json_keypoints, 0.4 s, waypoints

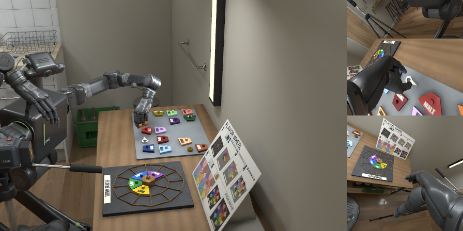R 266 -273 394, -1 1 -100, 100 0 -1, 96, tips 15 -12 123, 21 106 124, 4 106 125, -13 107 122, -28 104 102. L 412 313 97, 0 0 -100, 19 98 0, 16, tips 15 -25 124, 15 -69 125, 6 -43 74, -10 -40 66, -21 -39 59. Base. Camera 1083 -1360 997, -26 87 -43, 96 28 -1
{"right": {"points": [266.4, -274.1, 514.1, 207.5, -273.4, 394.5, 323.5, -273.2, 393.7], "thumb": [15.0, -12.0, 123.1], "index": [21.1, 105.7, 124.2], "middle": [4.0, 106.3, 125.3], "ring": [-12.5, 106.7, 121.6], "little": [-28.2, 104.4, 102.2]}, "left": {"points": [411.9, 313.3, 217.1, 415.4, 331.0, 97.1, 408.6, 295.5, 97.1], "thumb": [14.9, -24.9, 124.4], "index": [15.1, -68.7, 125.4], "middle": [6.4, -43.3, 74.3], "ring": [-10.1, -40.4, 66.3], "little": [-21.0, -39.0, 59.2]}, "base": [0.0, 0.0, 0.000]}

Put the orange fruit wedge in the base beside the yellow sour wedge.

{"right": {"points": [265.9, -273.5, 514.4, 207.1, -272.9, 394.8, 323.1, -272.8, 394.0], "thumb": [14.9, -12.0, 123.1]}, "left": {"points": [362.6, 466.7, 200.1, 369.3, 483.3, 80.1, 354.2, 450.6, 80.1], "thumb": [15.1, -24.8, 124.4], "index": [14.6, -68.4, 125.5], "middle": [6.3, -43.2, 74.3], "ring": [-10.1, -40.4, 66.5], "little": [-21.4, -39.0, 58.7]}, "base": [-0.1, 0.0, 0.000]}
